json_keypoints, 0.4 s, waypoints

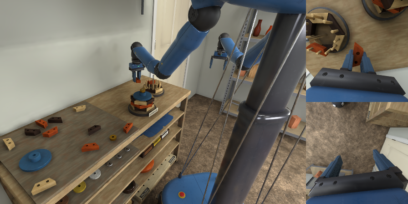R 636 -260 175, 0 0 -100, 46 89 0, 94. L 588 391 115, -1 0 -100, -35 94 0, 25. Base. Camera -589 555 613, 84 -21 -49, -21 -98 5
{"right": {"points": [636.1, -260.1, 295.5, 610.0, -310.8, 175.5, 662.7, -209.7, 175.4]}, "left": {"points": [589.2, 390.9, 235.0, 580.5, 412.2, 115.1, 596.0, 370.1, 114.9]}, "base": [0.0, 0.0, 0.000]}

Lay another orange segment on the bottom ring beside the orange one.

{"right": {"points": [636.2, -260.3, 295.3, 610.2, -311.0, 175.3, 662.8, -209.9, 175.3]}, "left": {"points": [675.4, 287.5, 235.7, 670.5, 296.4, 115.7, 679.9, 278.3, 115.7]}}
